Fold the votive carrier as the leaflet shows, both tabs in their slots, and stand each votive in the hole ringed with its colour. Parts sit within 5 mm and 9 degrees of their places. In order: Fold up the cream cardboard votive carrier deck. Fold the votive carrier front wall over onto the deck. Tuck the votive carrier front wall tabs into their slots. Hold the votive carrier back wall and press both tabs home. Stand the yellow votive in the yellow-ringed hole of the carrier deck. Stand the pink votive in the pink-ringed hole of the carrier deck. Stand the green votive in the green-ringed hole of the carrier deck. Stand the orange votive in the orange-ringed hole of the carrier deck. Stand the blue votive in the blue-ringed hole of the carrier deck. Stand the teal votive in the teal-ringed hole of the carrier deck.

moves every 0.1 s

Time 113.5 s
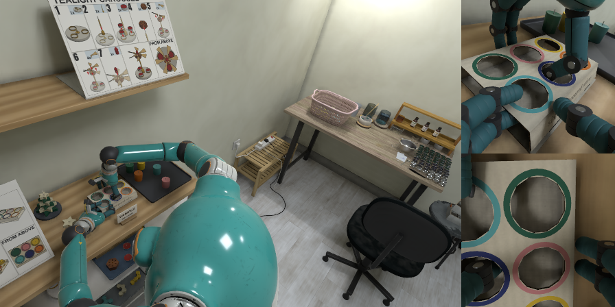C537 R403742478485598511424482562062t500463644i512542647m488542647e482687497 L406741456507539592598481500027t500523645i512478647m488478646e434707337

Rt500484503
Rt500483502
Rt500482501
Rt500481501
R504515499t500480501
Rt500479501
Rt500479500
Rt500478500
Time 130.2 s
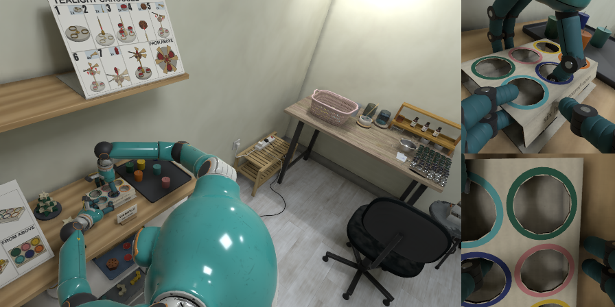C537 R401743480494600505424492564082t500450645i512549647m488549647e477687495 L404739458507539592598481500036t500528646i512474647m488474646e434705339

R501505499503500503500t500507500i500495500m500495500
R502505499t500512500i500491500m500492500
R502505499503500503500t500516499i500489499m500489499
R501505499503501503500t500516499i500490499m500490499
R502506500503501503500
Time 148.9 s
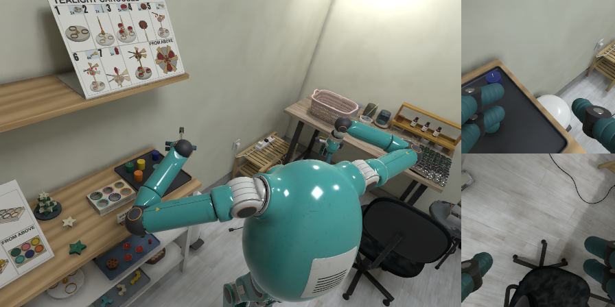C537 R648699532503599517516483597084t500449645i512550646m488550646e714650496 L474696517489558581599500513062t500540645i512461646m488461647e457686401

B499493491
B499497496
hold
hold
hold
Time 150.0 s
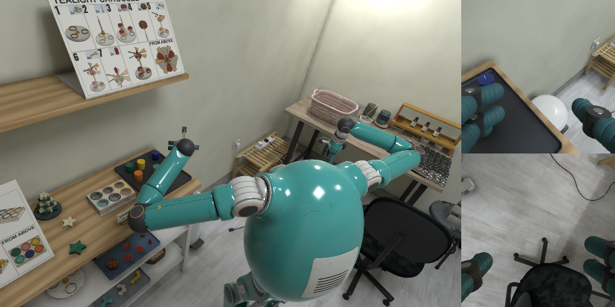C537 R650699532503599517517483597084t500449645i512550646m488550646e717650494 L475697519491559581599500510062t500540645i512461646m488461647e458685404

L481513512496505500500
L471519517495506500500
L462521519494506501500
L457520518492506503500
L454517516489506504500
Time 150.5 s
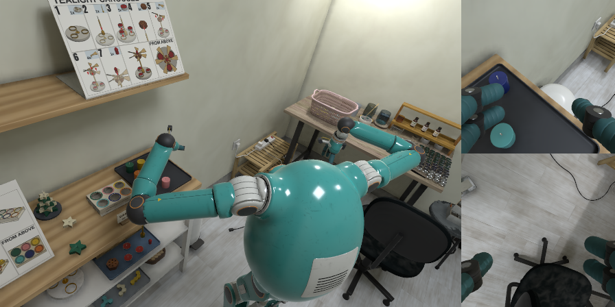C537 R650699532503599517517483597084t500449645i512550646m488550646e717650494 L458706527499567574600502500062t500540645i512461646m488461647e456681410

L454515514487507504500e499493531
L458513510486508504500
L463512507485509504500
L468511504485510503500
L472514502485511502500
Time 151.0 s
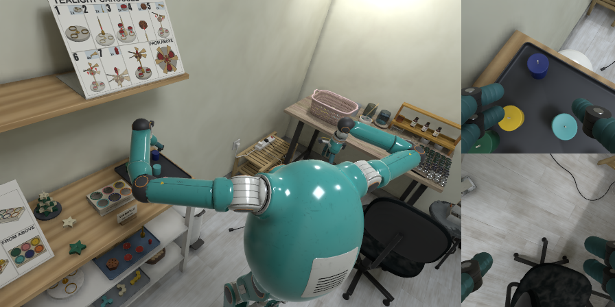C537 R650699532504599517517483597084t500449645i512550646m488550646e717650494 L436714530505584554598505482062t500540645i512461646m488461647e456676429

L476518502486511501500
L481520502487510501500
L488519501490507501500
L494515500494504501500
L498508499
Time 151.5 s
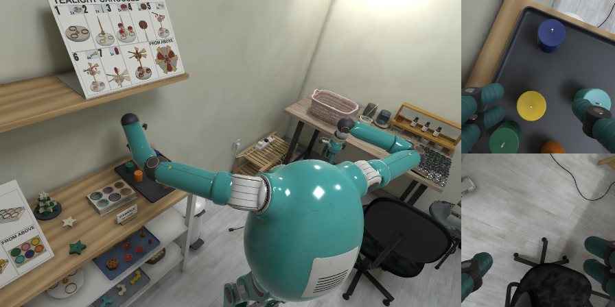C537 R650700532504599517517483597084t500449645i512550646m488550646e717650494 L427724530513593534594500466062t500540645i512461646m488461647e461672448

hold
hold
hold
hold
hold
L499500500
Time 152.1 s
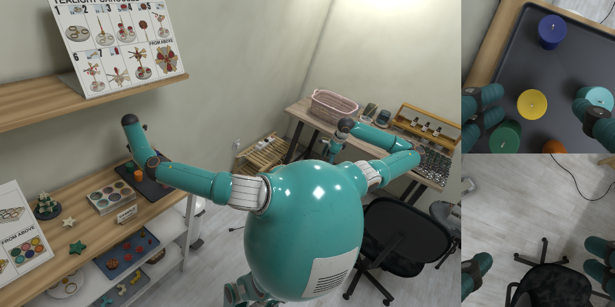C537 R650699532503599517517483597084t500449645i512550646m488550646e717650494 L427724530512593534594500466062t500540645i512461646m488461647e461672448

hold
hold
hold
L499504500t500498500i500501500m500501500
L497508500t500495500i500504500m500504500
L496515499t500499500i500501500m500501500
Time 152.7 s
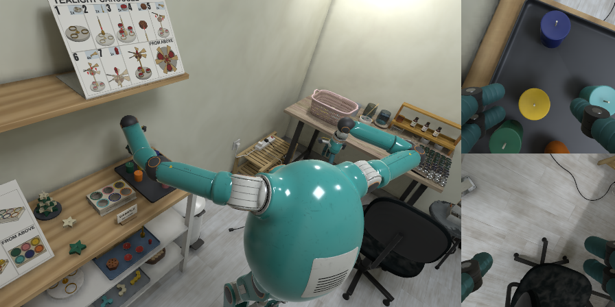C537 R650699532503599517517483597084t500449645i512550646m488550646e717650494 L426726530512593534594500466057t500537646i512463646m488463647e462673449

L495519499t500495500i500505500m500505500
L496520499t500499500i500502500m500502500
L498517500t500496500i500503500m500503500
L500514500t500501500i500501500m500500499
L500510500t500501500m500500499
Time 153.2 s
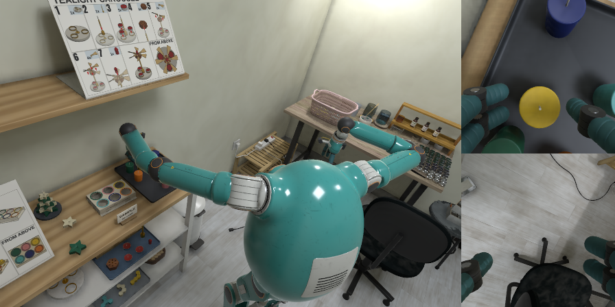C537 R650699532503599517517483597084t500449645i512550646m488550646e717650494 L425736530512593534594500466052t500535646i512465646m488466646e464676451

L500505500m500499500
L500502500
Lt500496500i500504500m500504500
Lt500488500i500512500m500512500
Lt500488500i500512500m500512500
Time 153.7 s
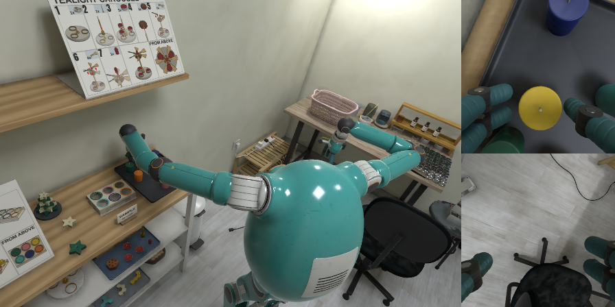C537 R650699532503599517517483597084t500449645i512550646m488550646e717650494 L425737530512593534594500466041t500529646i512472647m488471646e464676452

Lt500489500i500511500m500511500
Lt500496499i500503500m500502500
Lt500494498i500503499m500504499
Lt500490496i500506498m500506498
Lm500507498
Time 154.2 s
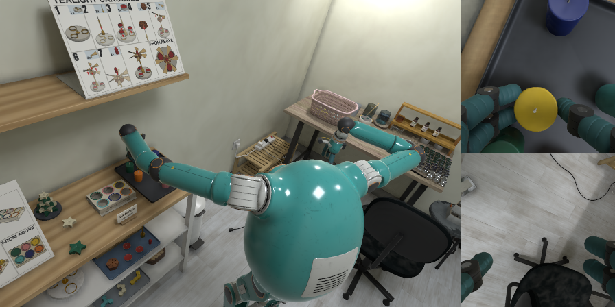C537 R650699532503599517517483597084t500449645i512550646m488550646e717650494 L425737530512593534594500466030t500524645i512477646m488475647e464676452

Lt500489497i500508498m500509498
hold
hold
L500494500t500490497
L500487501
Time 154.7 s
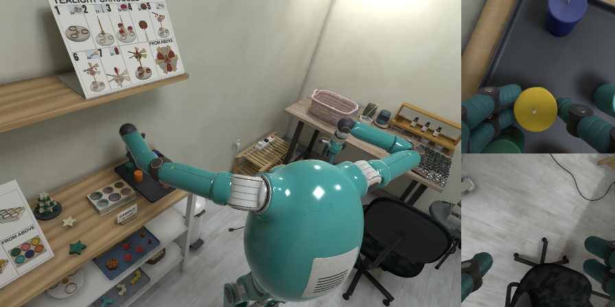C537 R650699532503599517517483597084t500449645i512550646m488550646e717651494 L425735530512593534594500466030t500523645i512477646m488476647e464676451

L502476503501498499500
L503467506501495498500
L502462506503491496500
L500463504505488495500
L491471491504485497500
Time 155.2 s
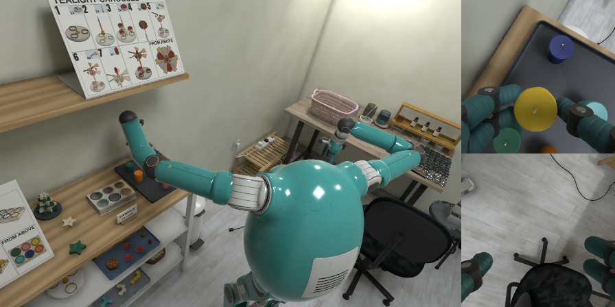C537 R650700532503599517517483597084t500449645i512550646m488550646e717650494 L425717532511591541598497481030t500523645i512477646m488476647e461670447

L483479476504484499500e485501462
L479487464503483501500e484503453
L478493458501483502500
L480499456499484501500
L481503456498484501500
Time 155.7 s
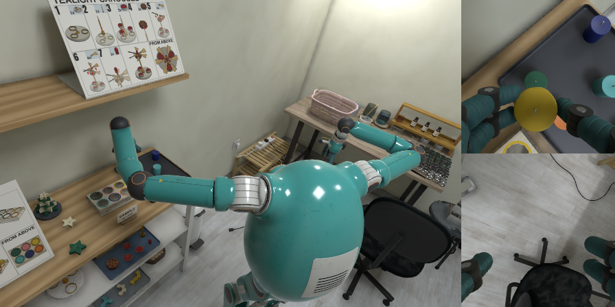C537 R650699532503599517517483597084t500449645i512550646m488550646e717650494 L414712511495590544599499513030t500523645i512477646m488476647e454669423

L484509456496484501500
L487515458495484500500
L493521466495485499500
L497525476496487498500
L499522486497492499500
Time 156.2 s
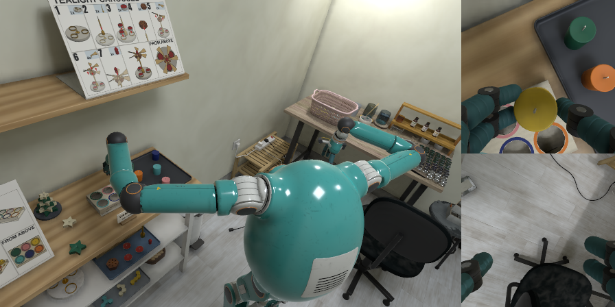C537 R650700532503599517517483597084t500449645i512550646m488550646e717650494 L410722492486593534592500539030t500523645i512477646m488476647e453666406

L501515495498496499500
L501508499
hold
hold
hold
L501501500500500501500
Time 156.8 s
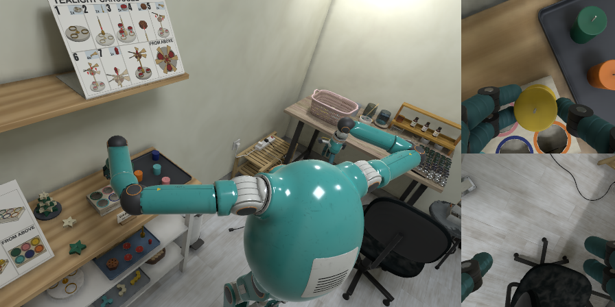C537 R650699532503599517517483597084t500449645i512550646m488550646e717650494 L410725491485594532591500541030t500523645i512477646m488476647e453668406

L502503500
L502504499
L502505499t500491497i500508498m500510497
L502505500
L501505500
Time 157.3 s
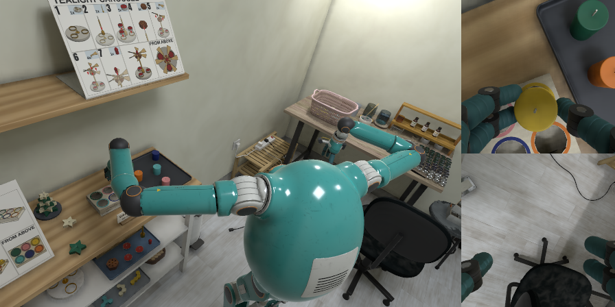C537 R650699532503599517517483597084t500449645i512550646m488550646e717650494 L411728491485593532591501541030t500524645i512478646m488476646e453668405

L501506500
L501506500
L500506500
L500505500
L500505500
